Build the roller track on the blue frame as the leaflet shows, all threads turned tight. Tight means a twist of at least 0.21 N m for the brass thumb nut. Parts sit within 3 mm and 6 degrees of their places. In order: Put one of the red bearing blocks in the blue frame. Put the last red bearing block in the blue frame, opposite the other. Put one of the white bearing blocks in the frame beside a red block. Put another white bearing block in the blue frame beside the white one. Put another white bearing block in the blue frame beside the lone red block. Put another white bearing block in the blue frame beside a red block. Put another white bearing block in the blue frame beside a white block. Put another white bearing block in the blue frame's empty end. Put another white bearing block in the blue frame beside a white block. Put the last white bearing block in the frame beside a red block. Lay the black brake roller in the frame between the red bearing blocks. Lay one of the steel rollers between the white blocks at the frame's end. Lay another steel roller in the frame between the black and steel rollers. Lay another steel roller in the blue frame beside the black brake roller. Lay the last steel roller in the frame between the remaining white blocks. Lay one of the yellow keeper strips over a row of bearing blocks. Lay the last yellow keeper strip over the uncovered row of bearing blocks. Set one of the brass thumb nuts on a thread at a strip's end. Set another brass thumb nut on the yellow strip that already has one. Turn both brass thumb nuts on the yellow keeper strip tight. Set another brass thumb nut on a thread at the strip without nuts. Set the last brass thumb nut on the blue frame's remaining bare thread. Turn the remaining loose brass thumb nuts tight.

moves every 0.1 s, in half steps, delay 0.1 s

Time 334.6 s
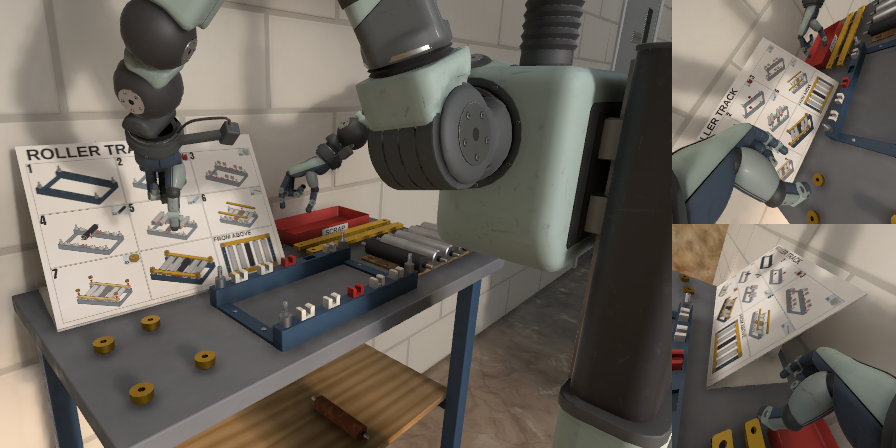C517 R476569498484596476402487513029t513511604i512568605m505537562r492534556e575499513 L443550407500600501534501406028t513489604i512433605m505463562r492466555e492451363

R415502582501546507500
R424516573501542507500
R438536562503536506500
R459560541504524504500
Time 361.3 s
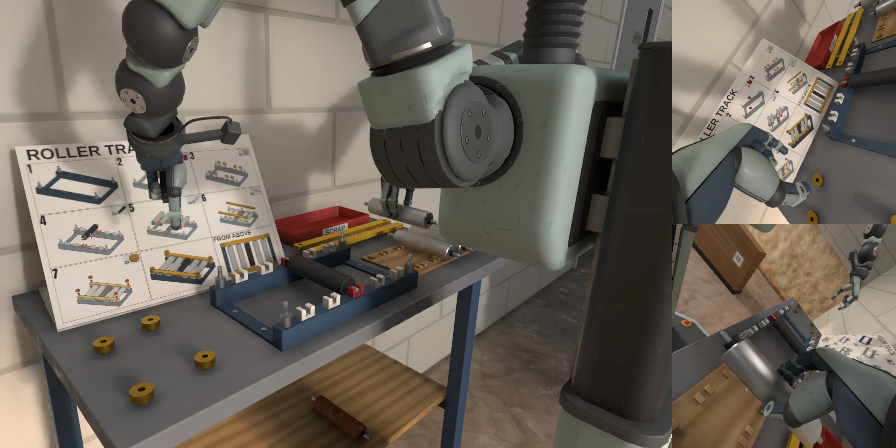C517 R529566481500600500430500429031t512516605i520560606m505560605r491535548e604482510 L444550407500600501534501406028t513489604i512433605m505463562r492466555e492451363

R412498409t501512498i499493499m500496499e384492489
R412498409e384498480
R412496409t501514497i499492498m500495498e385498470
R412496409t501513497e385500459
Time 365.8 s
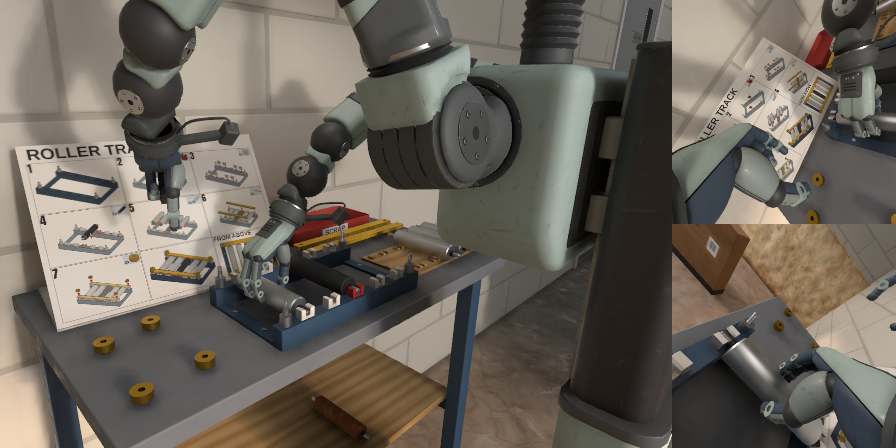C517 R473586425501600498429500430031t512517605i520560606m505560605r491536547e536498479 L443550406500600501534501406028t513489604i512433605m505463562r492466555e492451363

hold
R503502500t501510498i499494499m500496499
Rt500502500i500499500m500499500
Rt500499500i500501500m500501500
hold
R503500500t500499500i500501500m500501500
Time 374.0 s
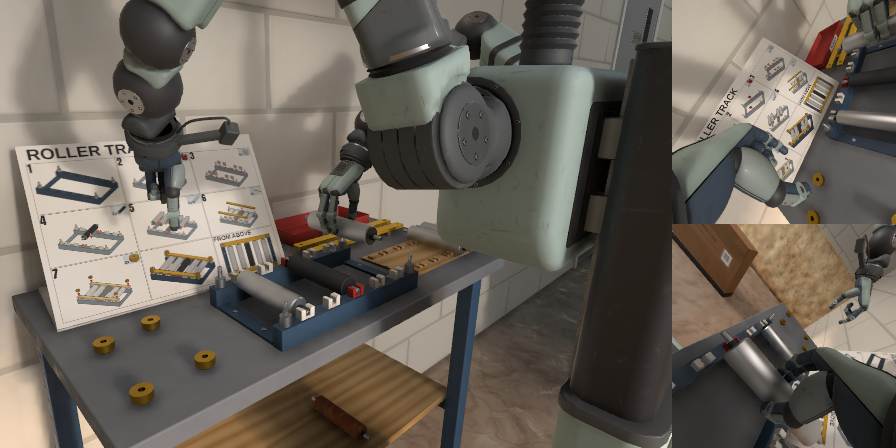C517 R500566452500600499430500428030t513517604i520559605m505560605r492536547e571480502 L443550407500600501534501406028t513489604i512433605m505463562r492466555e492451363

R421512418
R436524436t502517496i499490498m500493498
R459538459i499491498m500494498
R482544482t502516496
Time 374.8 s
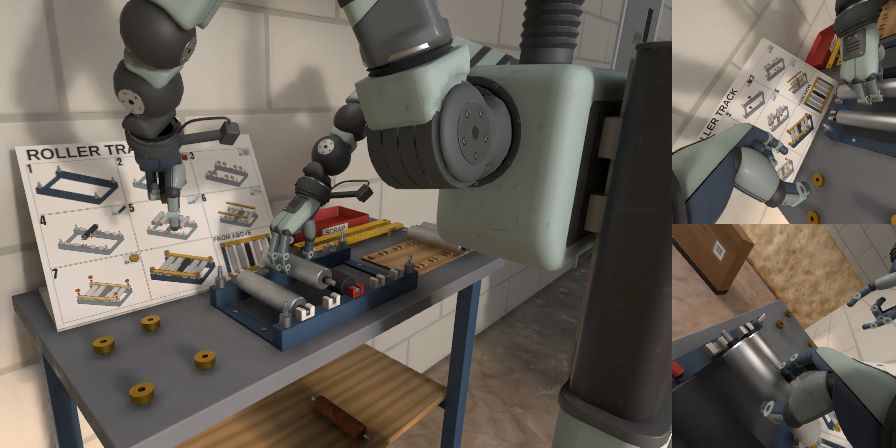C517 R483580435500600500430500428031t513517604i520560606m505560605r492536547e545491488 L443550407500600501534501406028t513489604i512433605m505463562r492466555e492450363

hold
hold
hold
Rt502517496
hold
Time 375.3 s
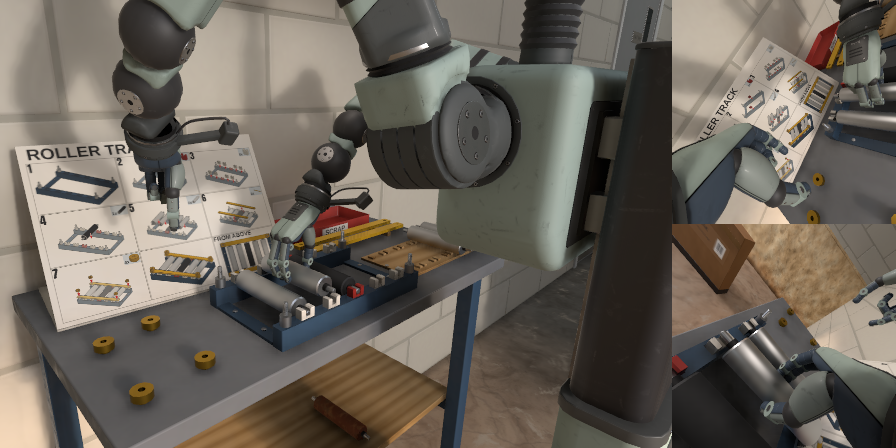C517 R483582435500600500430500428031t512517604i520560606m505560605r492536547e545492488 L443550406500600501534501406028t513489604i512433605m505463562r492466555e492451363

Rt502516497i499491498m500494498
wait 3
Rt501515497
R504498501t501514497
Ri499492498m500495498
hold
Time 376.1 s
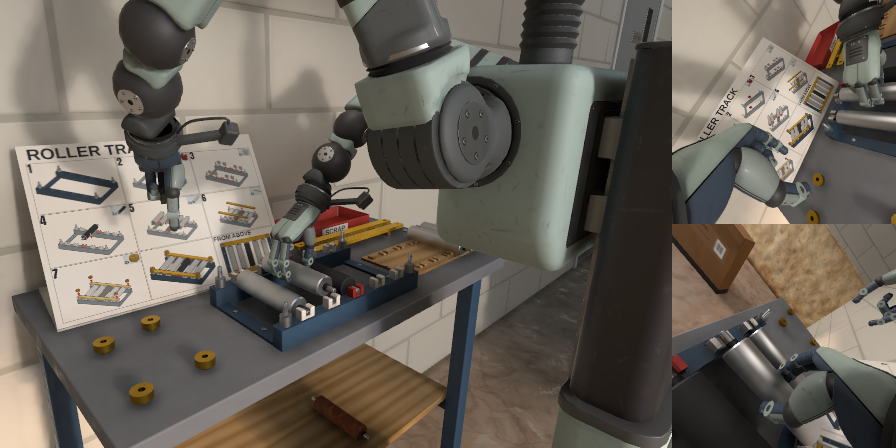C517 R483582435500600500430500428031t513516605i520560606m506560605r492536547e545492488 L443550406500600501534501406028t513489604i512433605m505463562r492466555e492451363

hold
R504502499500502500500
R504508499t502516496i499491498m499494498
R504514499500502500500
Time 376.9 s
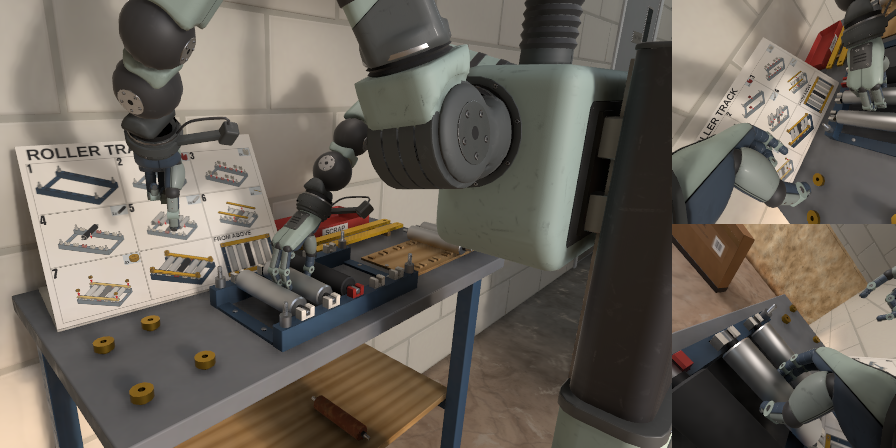C517 R483586435500600500429500429031t513517604i520560606m505560605r492536547e544495488 L443550406500600501534501406028t513489604i512433605m505463562r492466555e492451363

Rm500493498
Rt502517496i499490497
Rt501515496i499491497m500494498
Rt501514497i499491498m500495498
Rt501515497
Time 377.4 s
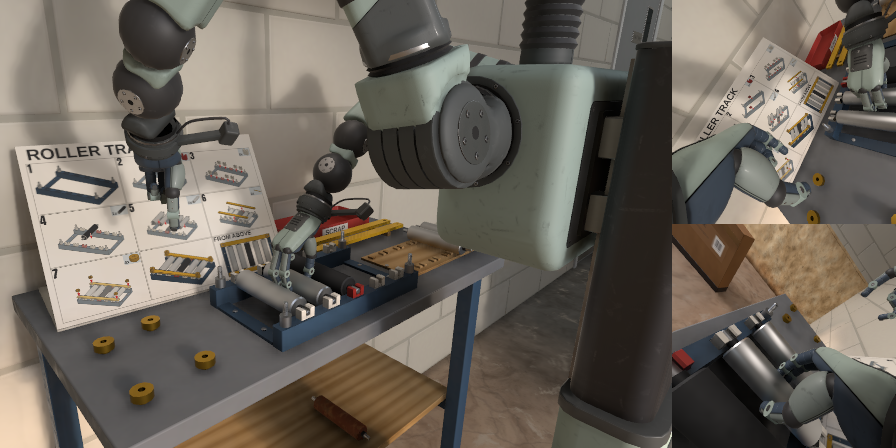C517 R483586435500600500429500429031t513516604i520559605m505560605r492536547e544495488 L443550406500600501534501406028t513489604i512433605m505463562r492466555e492451363

Rt502520496i499489498m500493498
Rt502521495i498488497m499492498
R503500500t501516497i499491498m500494499
R503502500t500505499i500497499m500498499
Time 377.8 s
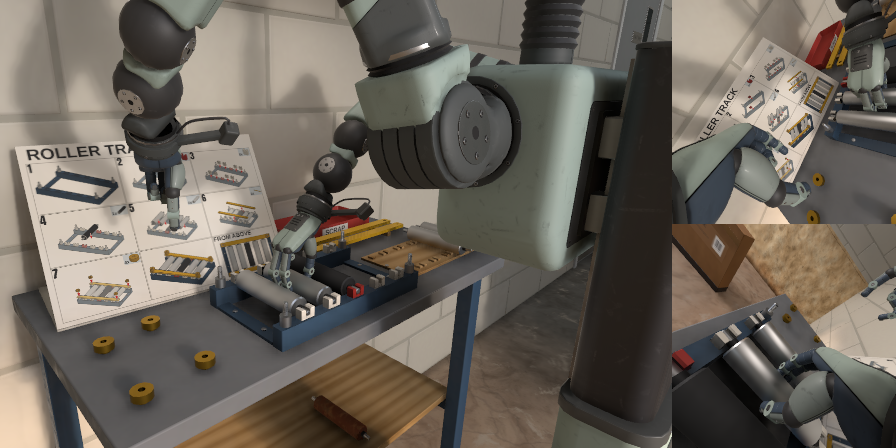C517 R483586435500600500429500429030t513517605i520560606m505560605r492536547e544495488 L443550406500600501534501406028t513489604i512433605m505463562r492466555e492451363

Rt500499500i501500500m501500500
Rt500499500i500501500m500501500
R503500500t500499500i500501500m500501500
R503498500t500499500i500501500m500502500
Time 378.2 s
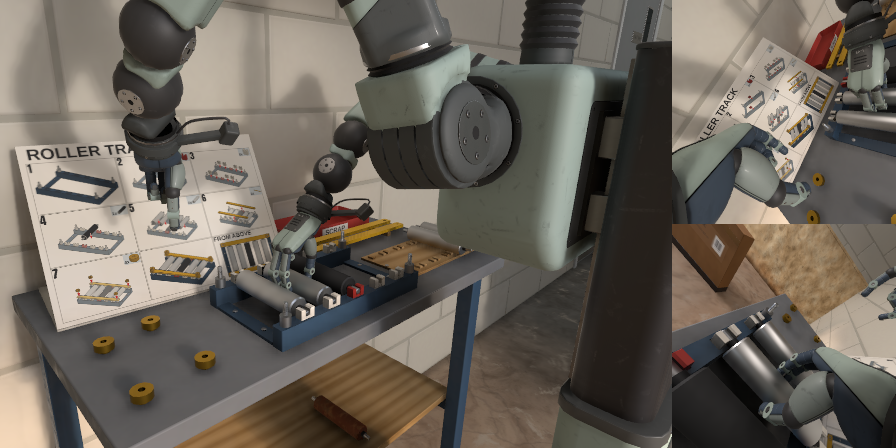C517 R483586435500600500429500429034t513515605i521561606m506561605r492536547e544495488 L443550406500600501534501406028t513489604i512433605m505463562r492466555e492451363

R503496500t500497500i500503500m500504500
R501486499t500496500i500504500m500505500
R501474499t500498500m500506500
R501460499
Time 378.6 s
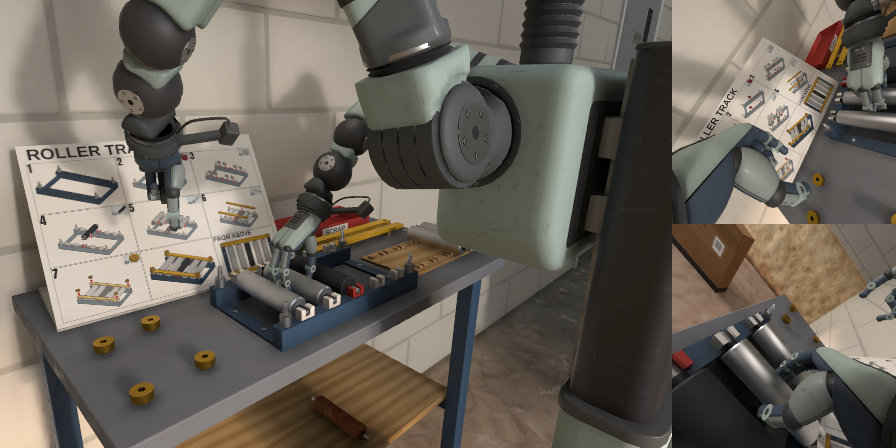C517 R483585435500600500429500429040t513512605i521564606m506564605r492536547e544494488 L443550407500600501534501406028t513489604i512433605m505463562r492466555e492451363

R504450501t500501500i500502500m500501500r500499502e516474504
R507448504i499501500r500499504
R513450513t500501500r500499505
R537456534m500499500r500499505
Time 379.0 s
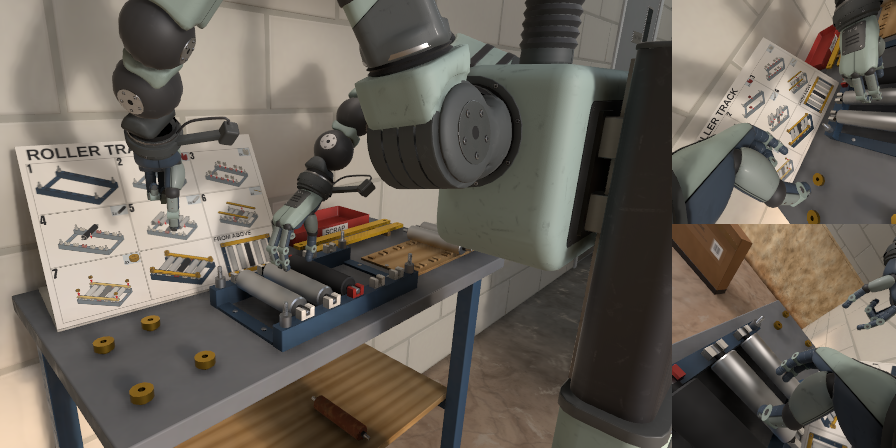C517 R484575435500600500429500429042t513512605i520566606m506567605r492535549e547488489 L443550406500600501534501406028t513489604i512433605m505463562r492466555e492450363

R561462558r500499504
R581476578r500499504
R590490588e596490562
R593498591e605500560
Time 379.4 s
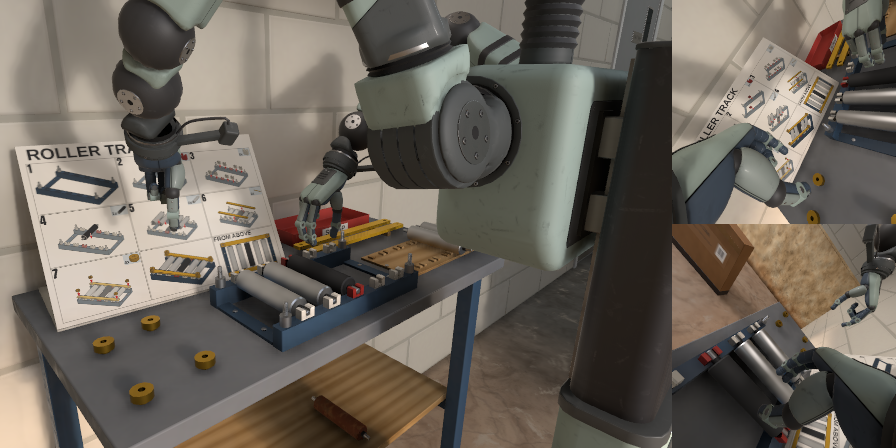C517 R497569449499600500429500430041t513512605i520566606m506566605r492534555e560481497 L443550406500600501534501406028t513489604i512433605m505463562r492466555e492450363

R593500591
R592498589i500499500
R592498589
R593500591
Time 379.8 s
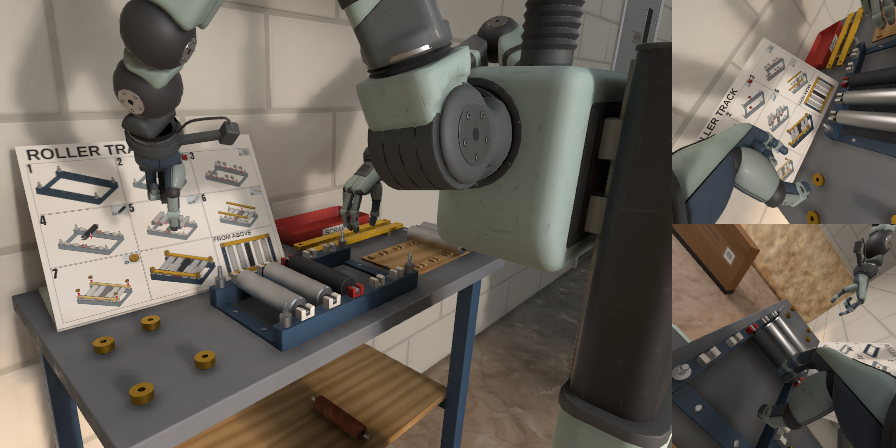C517 R516568468499600500429500429041t513513605i520566606m506566605r492534556e584481508 L443550407500600501534501406028t513489604i512433605m505463562r492466555e492451363

R593500591
R593500591e612522504
R592500589
R590500591
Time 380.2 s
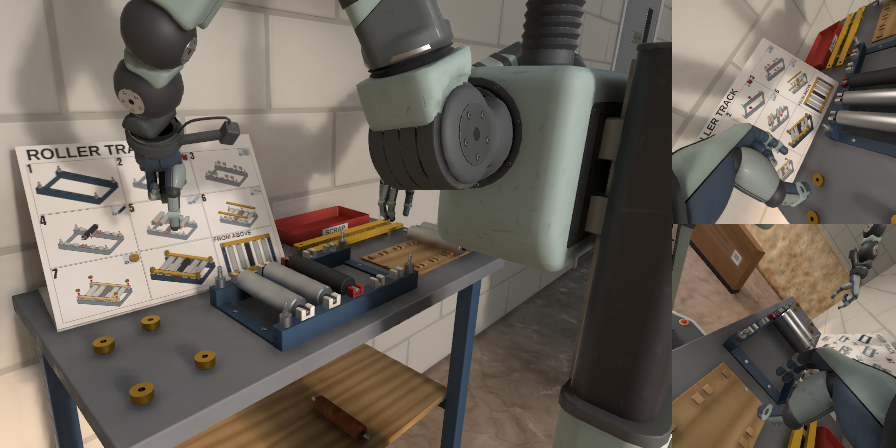C517 R538569490499600500429499429041t513513605i520565606m506566605r492534556e615485510 L444550407500600501534501406028t513489604i512433605m505463562r492466555e492451363

R589500592501498499500
R583512586
R576526576
R557548557
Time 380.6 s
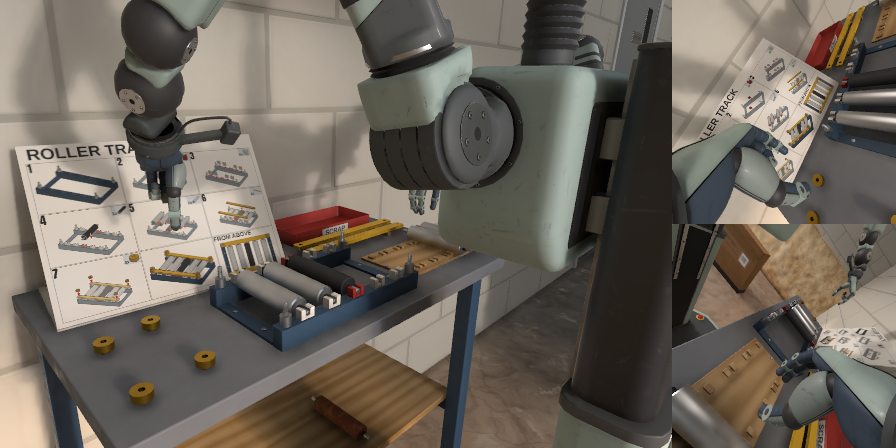C517 R554570506499600500430499429041t513513605i520565606m506566605r492534556e627489508 L444550407500600501534501406028t513489604i512433605m505463562r492466555e492451363

R534560534
R516554516
R504536504
R501518499500500500500
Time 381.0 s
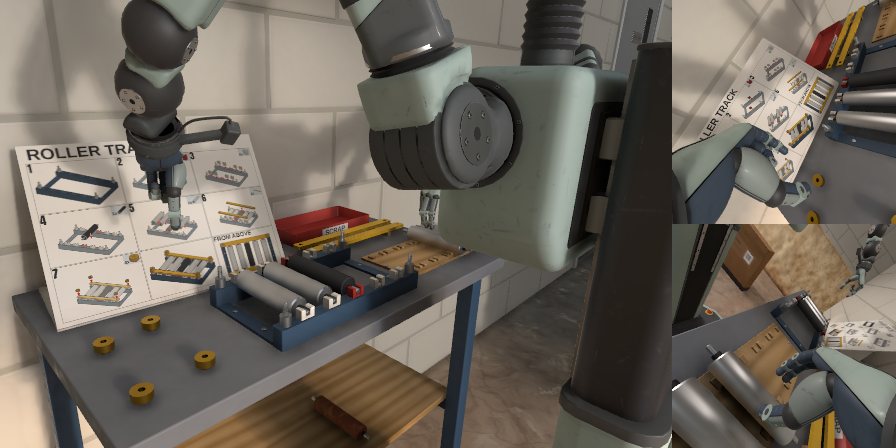C517 R560582513500600500430500429041t513513605i520565606m506566605r492534556e628493509 L444550407500600501534500406028t513489604i512433605m505463562r492466555e492451363

hold
hold
hold
hold
hold
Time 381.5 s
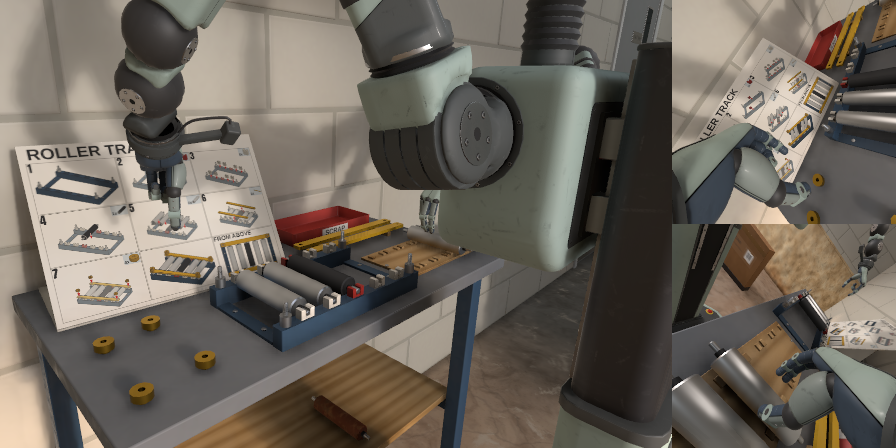C517 R560583513500600500430500429041t513513605i520565606m506566605r492534556e627494510 L444550407500600501534501406028t513489604i512433605m505463562r492466555e492451363

hold
R500498497
R499498496
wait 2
R501500499
hold
R506504500
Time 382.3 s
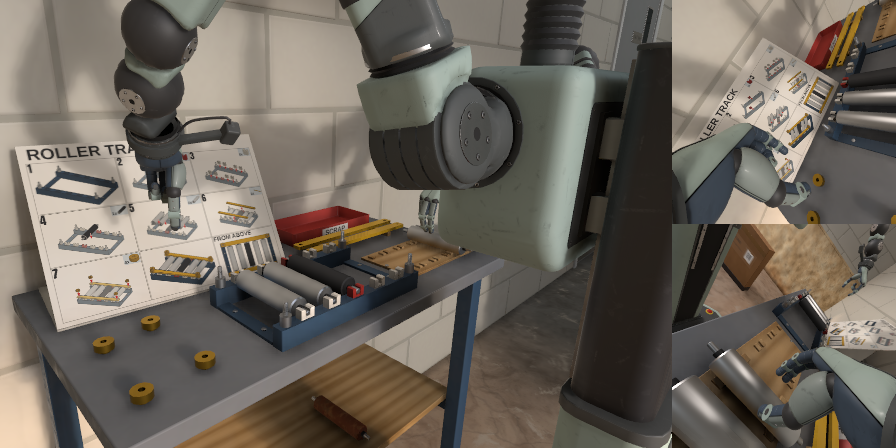C517 R560583512500600500430500429041t513513605i520565606m506566605r492534556e627494510 L444550407500600501534501406028t513489604i512433605m505463562r492466555e492451363

R508510500e506512503
R507524499
R504534499
R503532500
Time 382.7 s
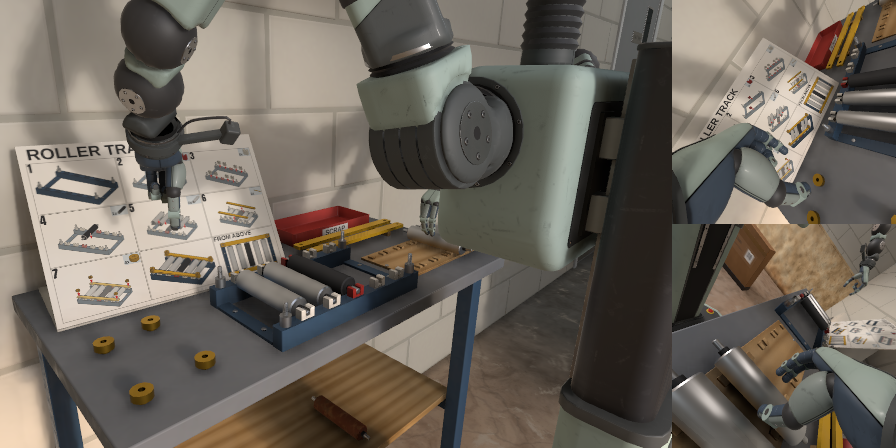C517 R561586512500600500430500429041t513513605i520565606m506566605r492534556e627496510 L444550407500600501534501406028t513489604i512433605m505463562r492466555e492451363

R501522499
R500510497
hold
hold
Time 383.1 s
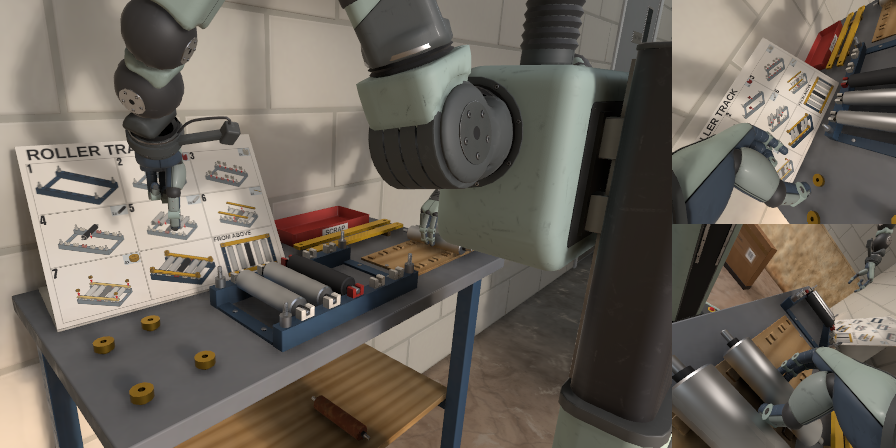C517 R561591513500600500430500429040t513513605i520565606m506566605r492534556e625498512 L444550407500600501534501406028t513489604i512433605m505463562r492466555e492451363

hold
Rt500502500i500497500m500498500
Rt500505500i500494500m500495500
hold
Rt500505500i500496500m500495500
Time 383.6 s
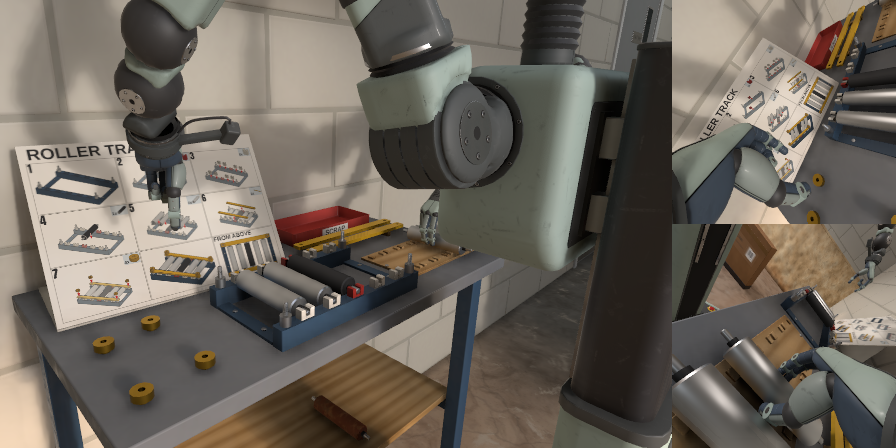C517 R561591513500600500430500429034t513516605i520562606m506562605r492534556e625498512 L444550407500600501534501406028t513489604i512433605m505463562r492466555e492451363

Rt500506499i500495499m500498499
Rt501519495i499489497m499492497r500500498
R501496499t503530490i498484495m499487495
R501486499t503530489i498484495r500500497
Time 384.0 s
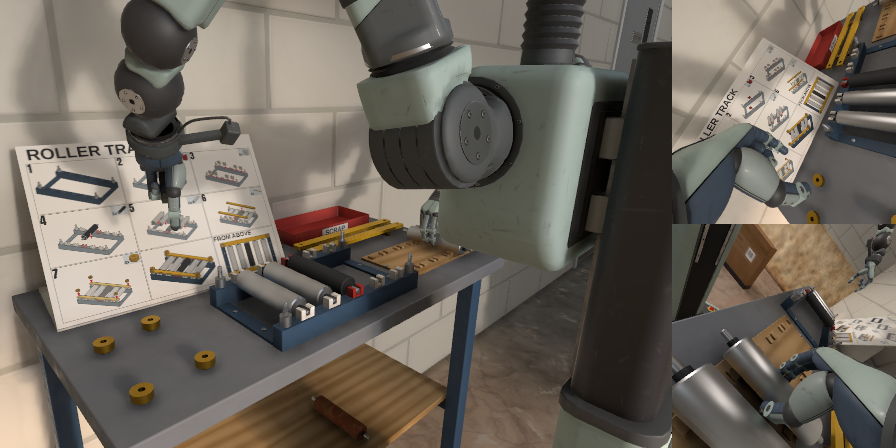C517 R561591513500600500430500429030t513518604i520560605m505561605r492534554e625498512 L444550407500600501534501406028t513489604i512433605m505463562r492466555e492451363

R500468497t503529490i498483495m500486496
R500438497t503527491m500487496r500500498
R497412494t502525492i499484496m500488496r500500498
R482402479t502522494i499487497m499490497r500500498
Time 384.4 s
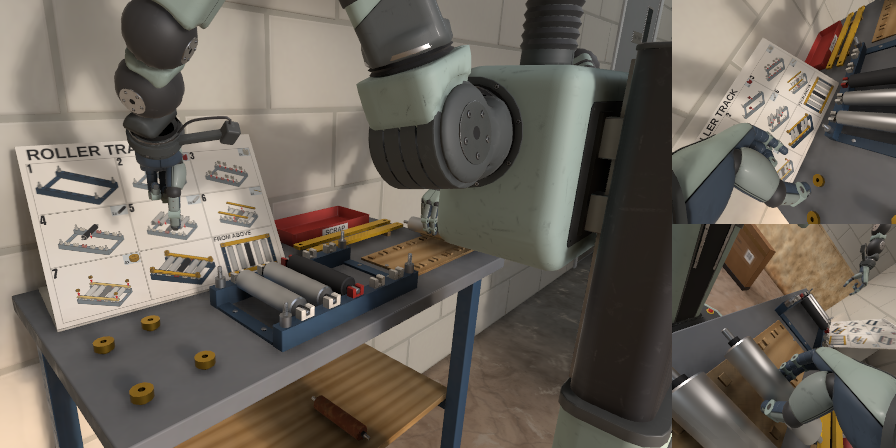C517 R561580513500600500430500429030t513518604i520560605m506560605r492534552e629493509 L444550407500600501534500406028t513489604i512433605m505463562r492466555e492451363

R463410460501500499500t501518495i499489497m499492497r500500498
R439440436t501515496i499490498m499493498r500500498
R419470419t501513497i499491498m500494498r500500498e449478511
R410490407t501513498m500495499r500501498
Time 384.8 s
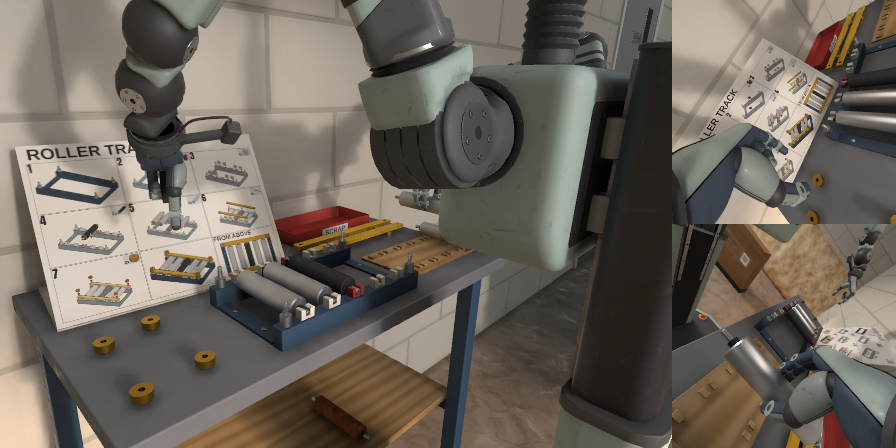C517 R551567503500600501430501429031t512517604i520560605m505560605r492534550e628487507 L444550407500600501534501406028t513489604i512433605m505463562r492466555e492451363

R408494405t502515497m500494498
R405496402t502518496i499490498m500493498r500501499
R405498402t502519496r500501499
R407498404
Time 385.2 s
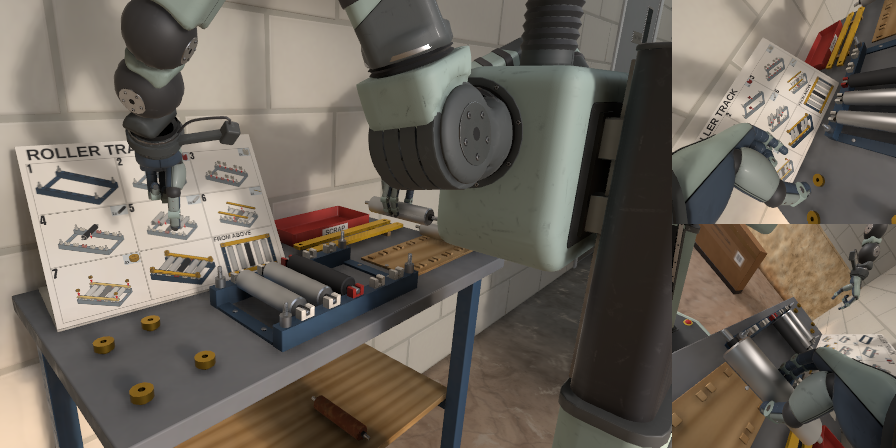C517 R529566481501600501430501429031t513517605i520560606m506560605r492535548e603481510 L444550407500600501534500406028t513489604i512433605m505463562r492466555e492451363

R405498405r500501499e378492489
R407504407e377500482
R411512411t502516496e380508473
R431528431i499490498m499493498
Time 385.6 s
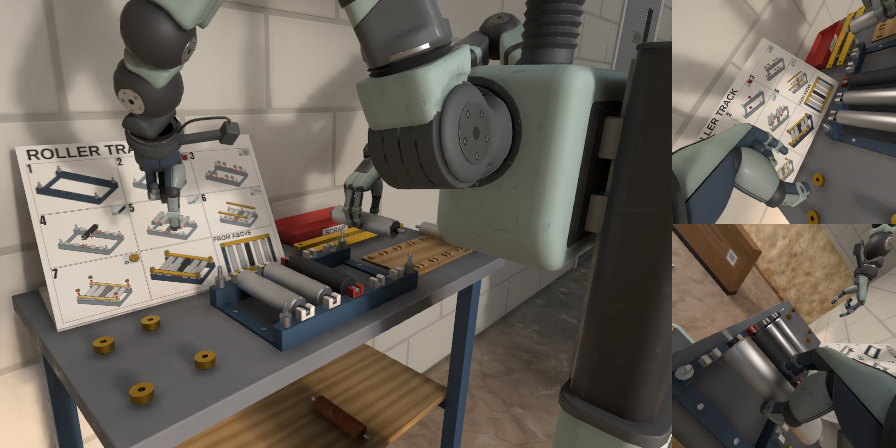C517 R512567464501600500430501429030t513517605i520560606m506561605r492536547e584479507 L443550407500600501534501406028t513489604i512433605m505463562r492466555e492451363

R455542452t501515496i499491498m499494498
R480548477
R494544494
R501536501t502518496i499489498m500493498
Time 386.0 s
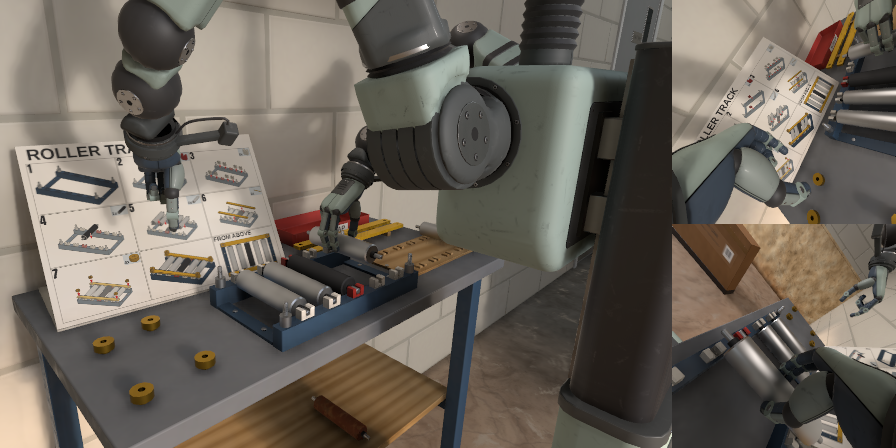C517 R503577455500600500430500429031t513517604i520560606m505561605r492536547e567486503 L443550406500600501534501406028t513489604i512433605m505463562r492466555e492451363

R503530500t502520495i499488497m500492497
R503518500
hold
Rt502519495i499489497m500492498
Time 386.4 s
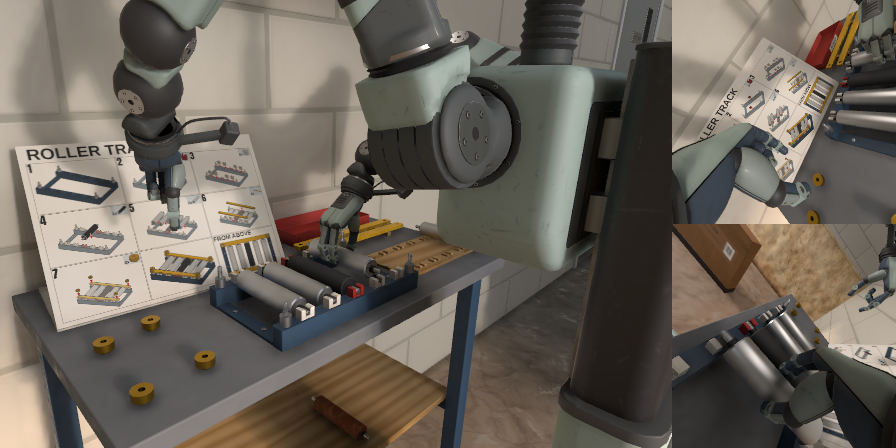C517 R503582455500600500430500429030t513517604i520560606m505560605r492536547e565489504 L443550406500600501534501406028t513489604i512433605m505463562r492466555e492451363

hold
hold
hold
hold
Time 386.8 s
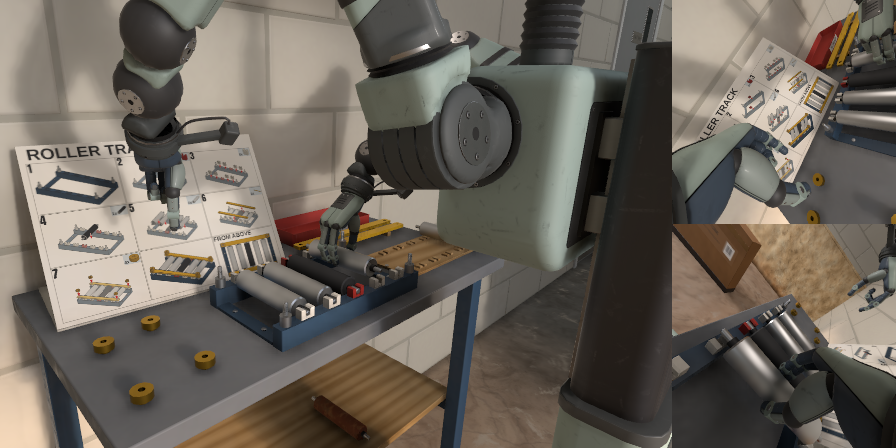C517 R503582455500600500430500429030t513517604i520560606m506560605r492536547e565489504 L443550406500600501534501406028t513489604i512433605m505463562r492466555e492451363

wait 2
R506498500
hold
Rt502518496m499493498
hold
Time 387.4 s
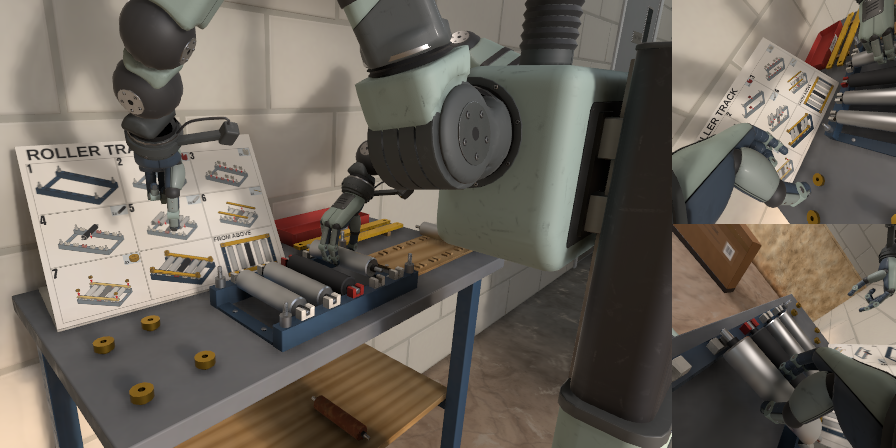C517 R503582455500600500430500429030t513517604i520560606m506560605r492536547e565489504 L443550407500600501534501406028t513489604i512433605m505463562r492466555e492451363

hold
R500504500501502501500t502517496i498490498
R500510500501504501500
R501516499
R501516499
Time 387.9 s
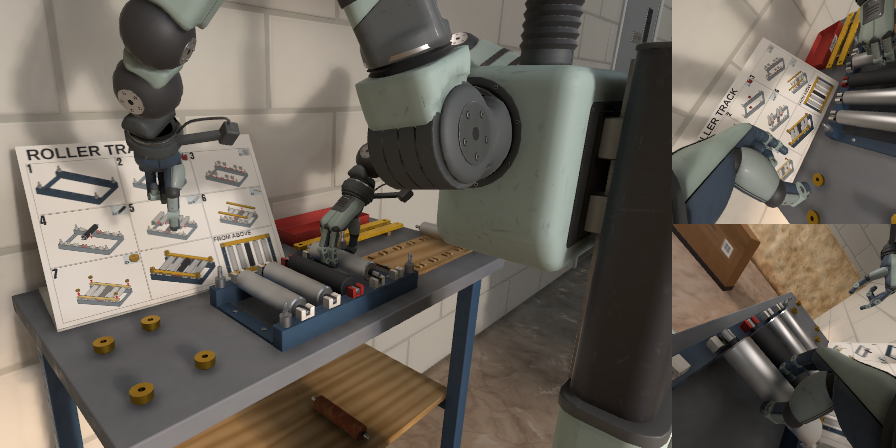C517 R503583455500600501429500430031t513517604i519560606m505560605r492536547e564489504 L443550406500600501534501406028t513489604i512433605m505463562r492466555e492451363

R503514500
R503512500
R503508500
hold
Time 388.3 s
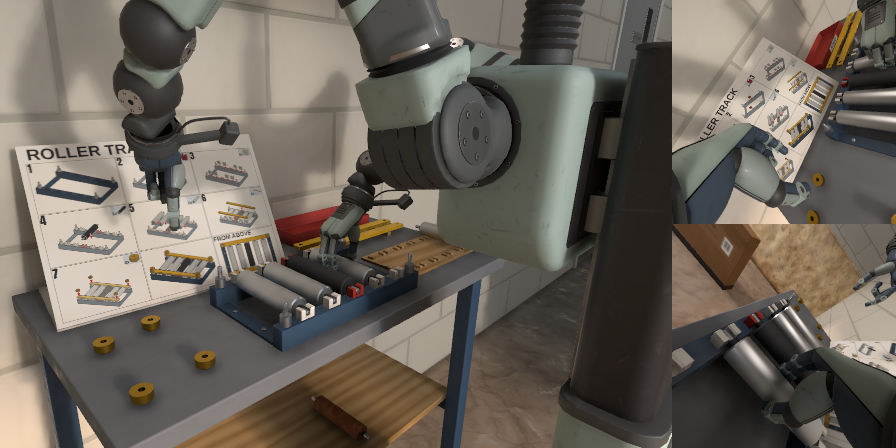C517 R503587455499600500429500430030t513517604i519560606m505560605r492536547e563492504 L443550407500600501534501406028t513489604i512433605m505463562r492466555e492451363

hold
Rt502516496m500494498
Ri500491498
Rt502516497
Rt502517496i499490497
Rt502518496
Rt501514497i499492498m500495498
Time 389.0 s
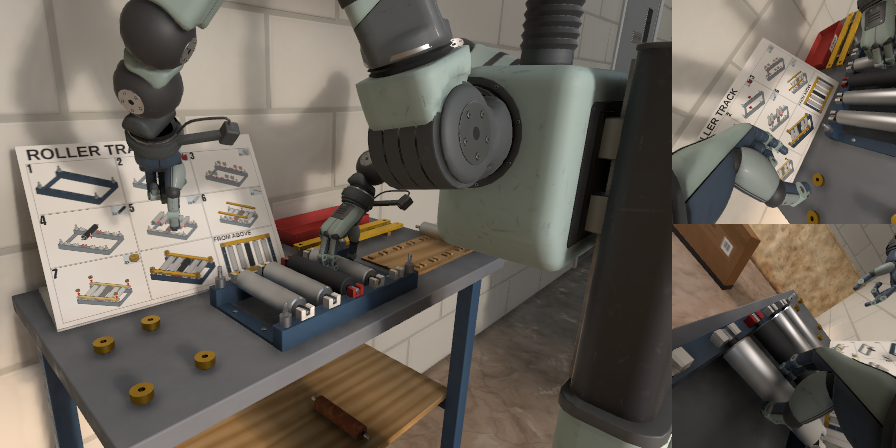C517 R503587455499600500429500430030t513517604i520559605m505560605r492536547e563492505 L443550407500600501534501406028t513489604i512433605m505463562r492466555e492451363

R503502500t500505500i500498500m500498500
R503504500t500499500i501500500m500501500
Ri500501500
R501500499i500501500m500502500
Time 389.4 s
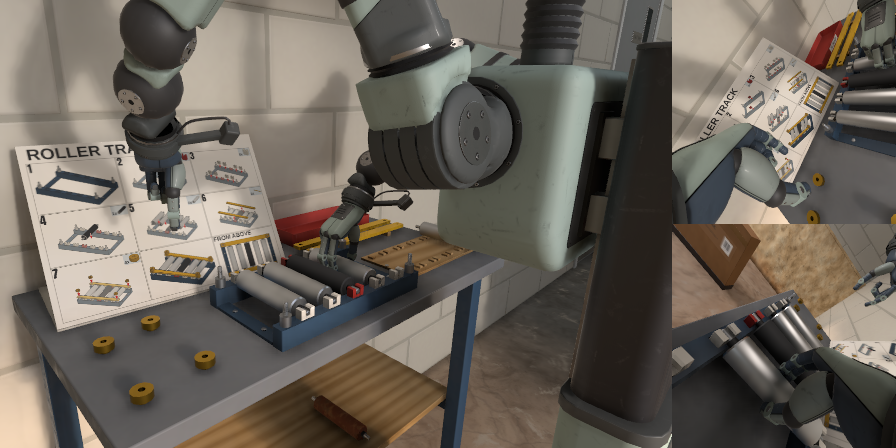C517 R503587455499600500429500430032t512515605i520560606m505560605r492536547e563492505 L443550406500600501534501406028t513489604i512433605m505463562r492466555e492451363

Rt500499500i500501500
R501496499t500497500i500503500m500505500
R501486499t500496500i500504500m500507500
R501474499m500507500
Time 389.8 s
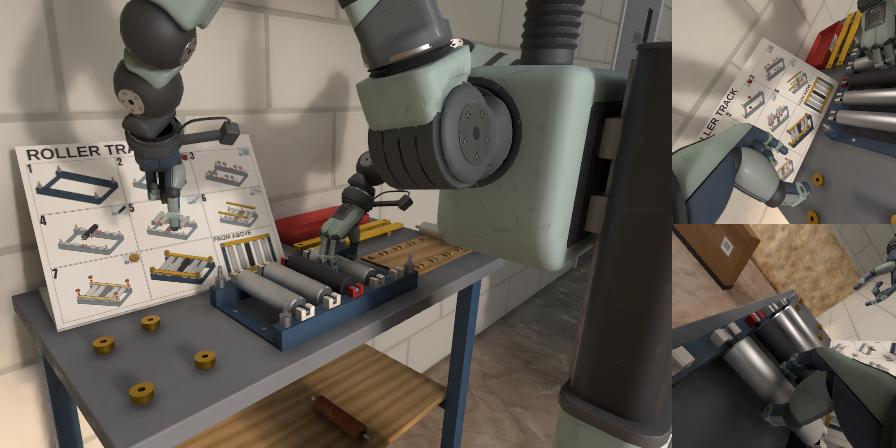C517 R503587455499600500429500430036t512513605i520563606m505561605r492536547e563491504 L443550407500600501534501406028t513489604i512433605m505463562r492466555e492451363

R501460499t500499500m500506500
R503450500m500503500e520470497
R506448503t500501500i500501500m500499500r500499504e524470499
R513452510e530472501
